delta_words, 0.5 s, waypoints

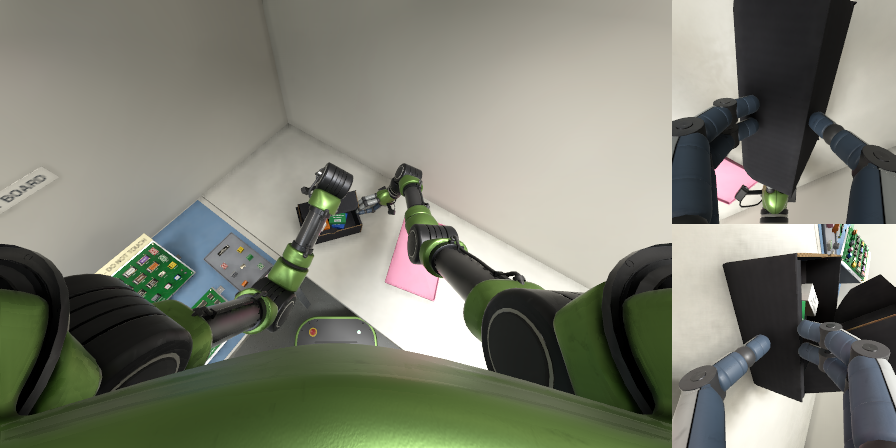R 99 836 489, -85 46 -25, -44 -89 -13, 25, tips 0 -22 146, 12 21 147, -12 21 147. L -27 700 444, -2 100 5, -28 -5 96, 45, tips 0 32 145, 12 -30 146, -12 -31 147. Base. Head 0 63. Camera 903, 0 89 45, 100 0 0

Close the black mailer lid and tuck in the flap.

R left 1 down 7 near 2 tipright 1 close 16t500500499i500486496m500487496 L right 7 down 42 near 26 tipaway 35 tipleft 10 close 12t500493499i500506499m500505499 B500500500 E501500
